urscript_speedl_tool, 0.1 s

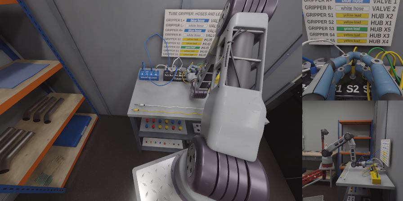R 306 404 704, 6 -8 100, 100 -4 -6, 0, tips 18 -2 146, 18 7 145, -18 12 145, -18 -10 145. Camera 501, 0 74 68, 100 0 0

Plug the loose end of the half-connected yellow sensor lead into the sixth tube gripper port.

speedl(in_tool([-0.038, -0.001, -0.003, 0.00, 0.00, 0.00]), a=5)
rq_move(255)
set_thumb([0.000, 0.000, 0.000])
set_index([0.000, 0.000, 0.000])
set_middle([0.000, 0.000, 0.000])
set_ring([0.000, 0.000, 0.000])
